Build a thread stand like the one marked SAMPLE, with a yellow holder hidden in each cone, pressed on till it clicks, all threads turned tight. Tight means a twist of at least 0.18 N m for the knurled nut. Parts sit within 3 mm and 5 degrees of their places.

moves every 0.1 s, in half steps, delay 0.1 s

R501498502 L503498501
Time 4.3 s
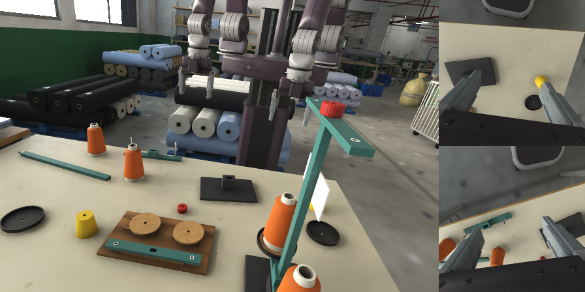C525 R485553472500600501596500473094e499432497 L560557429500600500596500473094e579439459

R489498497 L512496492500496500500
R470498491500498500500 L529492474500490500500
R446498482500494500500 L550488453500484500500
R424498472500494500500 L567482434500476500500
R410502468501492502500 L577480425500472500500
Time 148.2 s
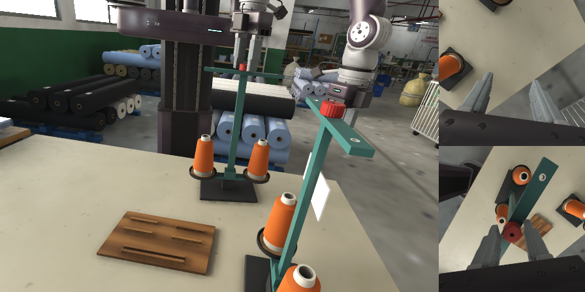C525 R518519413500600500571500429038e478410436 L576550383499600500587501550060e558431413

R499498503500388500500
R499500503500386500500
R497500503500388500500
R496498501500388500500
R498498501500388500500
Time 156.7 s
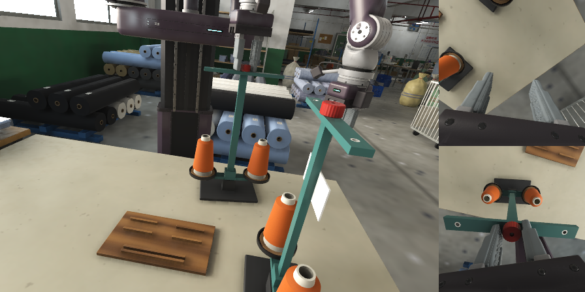C525 R518520413500600501405500470027e478410435 L576550383499600500587501550060e558431413

R498500501500602500500
R498500501500610500500
R497500503501610502500
R497500503501610502500
R497500503501610502500
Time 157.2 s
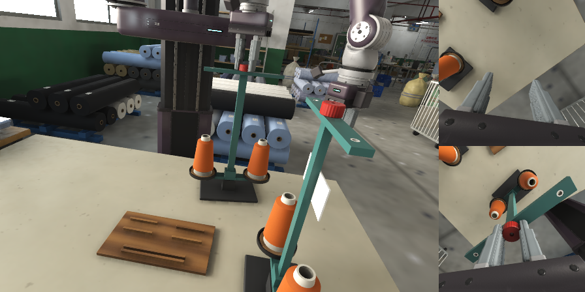C525 R518520413500600501418500558027e478410435 L576550383499600500587501550060e558431413

R497500503501610502500
R497500503501610502500
R497500503503610501500
R496500501503608501500
R497500503502604499500
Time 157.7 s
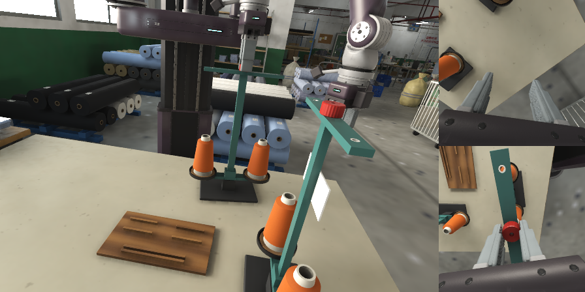C525 R518520413500600500505500600027e478410436 L576550383499600500587501550060e558431413

R497500503502588499500
R497500503502568499500
R497500503502556499500
R497500503502554499500
R497500503502554499500
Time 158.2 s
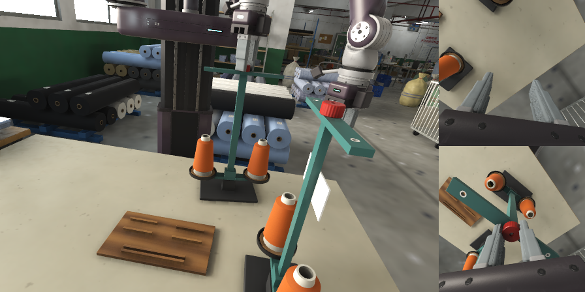C525 R518520413500600500568500574027e478410436 L576550383499600500587501550060e558431413

R497500503502554499500
R497500503502552499500
R499500503502552499500
R499500503502554499500
R497500503502554499500
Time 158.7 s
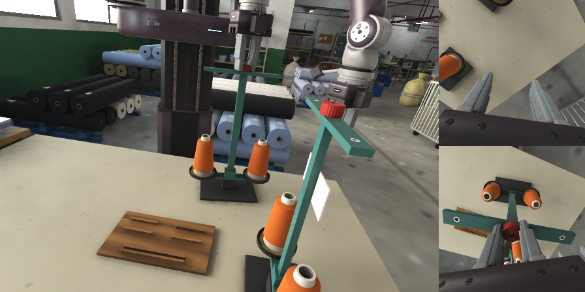C525 R518520413499600500595500533027e478410436 L576550383499600500587501550060e558431413

R497500503502554499500
R497500503500552500500
R499500503500552500500
R499500503500552500500
R497498503500492500500
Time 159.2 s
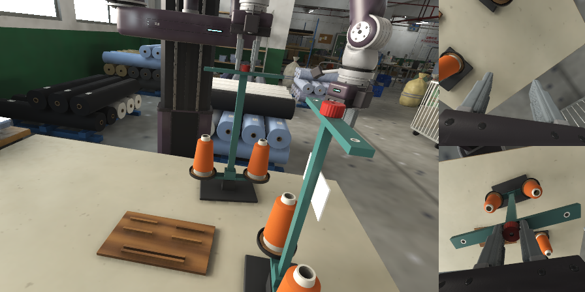C525 R518520413499600501599501485027e478410435 L576550383499600500587501550060e558431413

hold
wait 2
R499498503500498500500
R499498503500500500500
R496498501500510500500
R496498501500520500500
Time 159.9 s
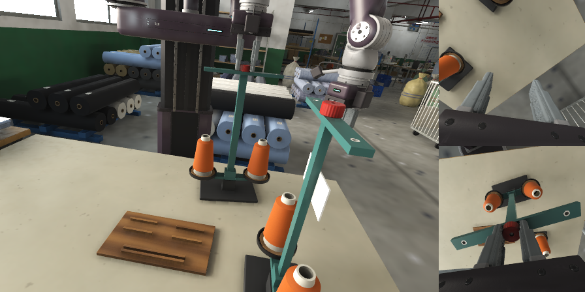C525 R518520413499600500600501492027e478410436 L576550383499600500587501550060e558431413

R497498503500524500500
R499498503500526500500
R499498503500528500500
R497498503500528500500
R497498503500526500500
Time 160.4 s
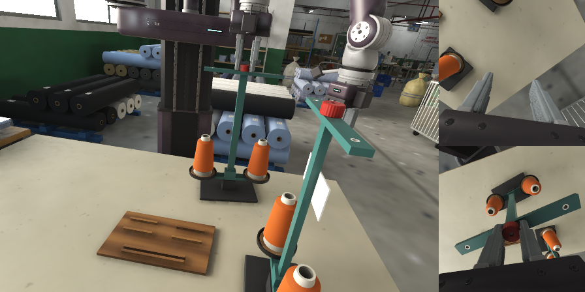C525 R518520413499600501596501472027e478410435 L576550383499600500587501550060e558431413

R497498503500526500500
hold
hold
R496498501500502500500
hold
hold
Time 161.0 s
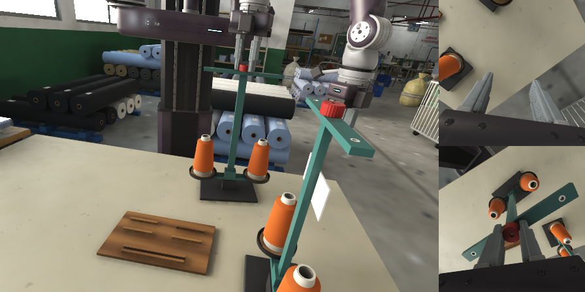C525 R518520413499600501590501457026e478410435 L576550383499600500587501550060e558431413

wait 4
R497498503500508500500
R497498503500516500500
R496498501498518501500
R496498501498516501500
hold
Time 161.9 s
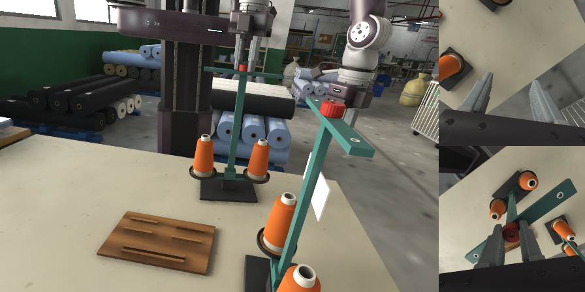C525 R518520413500600501586501450026e478410435 L576550383499600500587501550060e558431413

R496498501500506500500
hold
hold
R497498503500498500500
R497498503500496500500
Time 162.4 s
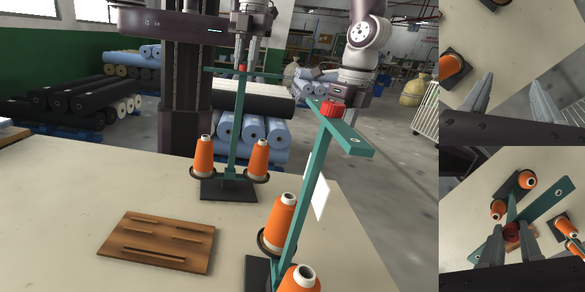C525 R518520413500600501584501446026e478410435 L576550383499600500587501550060e558431413

R497498503500494500500
hold
hold
R498498501500498500515
hold
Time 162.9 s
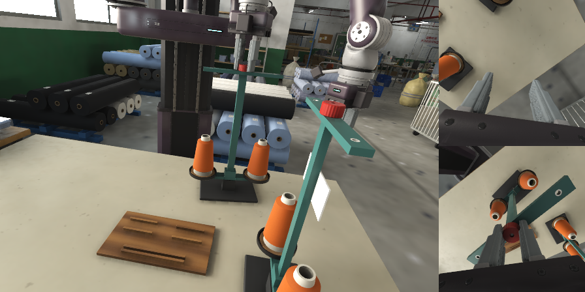C525 R518520413500600501586501449026e478410436 L576550383499600500587501550060e558431413

hold
hold
R497494503
R496476501
R491460492
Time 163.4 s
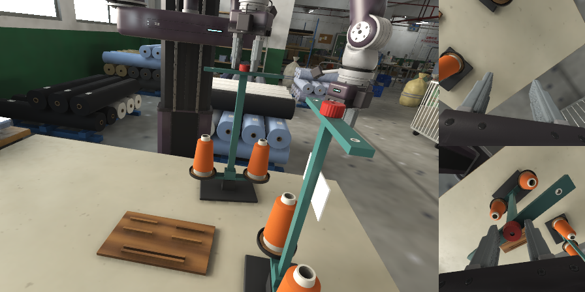C525 R518519413499600501586501450041e477410436 L576550383499600500587501550060e558431413

R475470462500504500500
R457494432500508500540
R449514413500508500540
R447524408498508501540
R446528408498508501514
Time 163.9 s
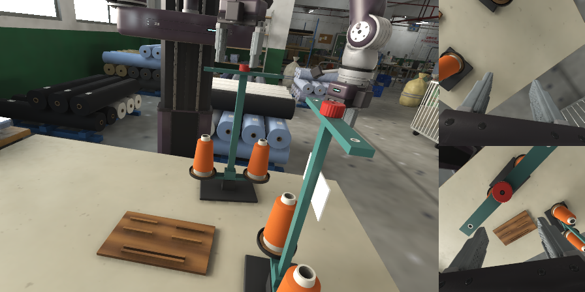C525 R510516398500600501584501446089e472408430 L575550383499600500587501550060e558431413

R446526410498508501500
R446526410498508501500
R446526410498508501500
R447526412498508501500
R449524420498508501500
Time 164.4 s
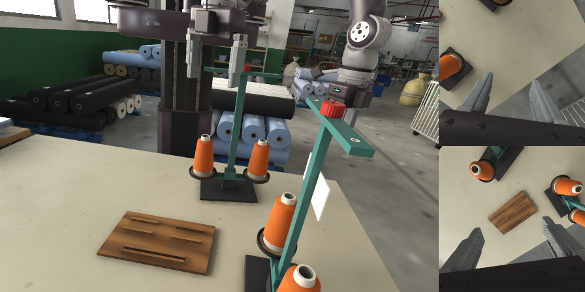C525 R497524374500600502580501439093e467416414 L576550383499600500587501550060e559431413

R461520437
R472514459498504501500
R486506481
R494500495
hold
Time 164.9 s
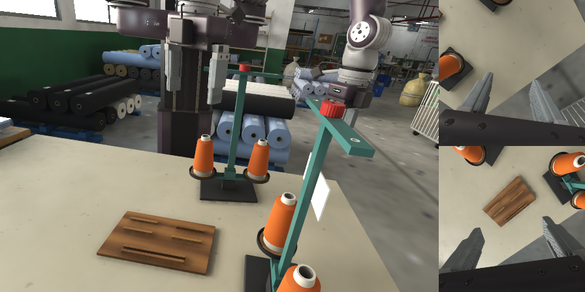C525 R490528361500600501577501436093e463423405 L576550383499600500587501550060e559431413

hold
hold
hold
hold
hold
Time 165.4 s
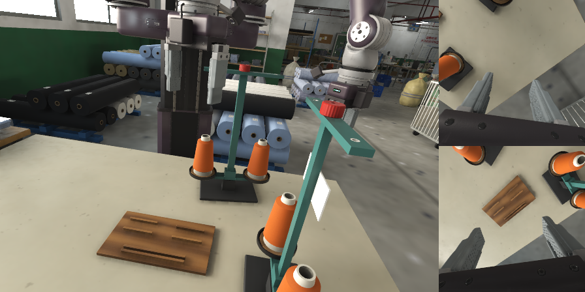C525 R489528361500600501577501436093e463423405 L576550383499600500587501550060e559431413

hold
hold
hold
hold
hold
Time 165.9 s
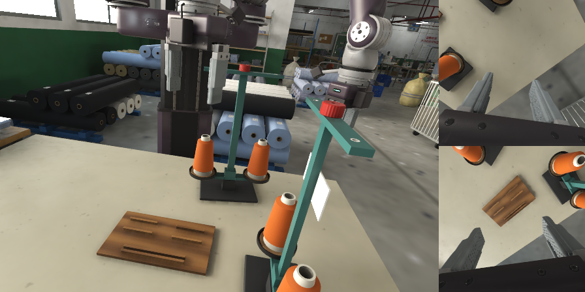C525 R490528361500600501577501436093e463423405 L576550383499600500587501550060e559431413

hold
hold
hold
hold
hold
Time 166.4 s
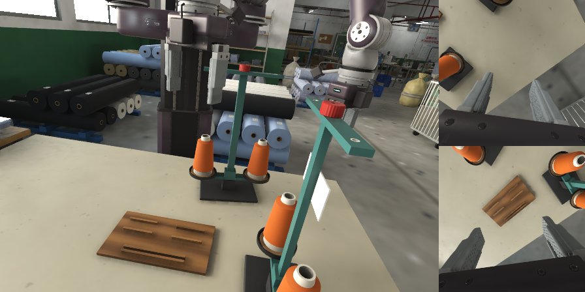C525 R490528361500600501577501436093e463423405 L576550383499600500587501550060e559431413

done
